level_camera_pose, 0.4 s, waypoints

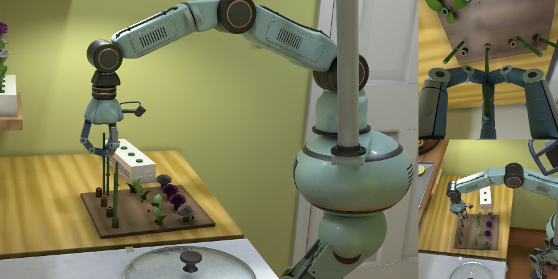R -238 510 1496, 0 100 0, -33 0 -94, 1, tips 0 -10 132, 7 3 132, -7 4 132. Base. Camera 661, 2 29 96, 100 -6 0
R440628624500600500467500406001t500500500i500500500m500500500 B500500500

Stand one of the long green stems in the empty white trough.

R433618637500600500467500406000t500509494i488493489m513492489
